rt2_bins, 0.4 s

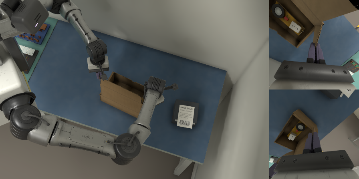R 574 -249 195, 1 -1 -100, 6 -100 1, 2. L 399 -21 195, -9 -25 -96, -96 29 1, 2. Base. Camera 185 -723 1780, 20 33 -92, 90 -43 4

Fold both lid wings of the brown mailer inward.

0 127 146 126 126 137 199 244 147 122 125 119 132 56 244 128 128 128
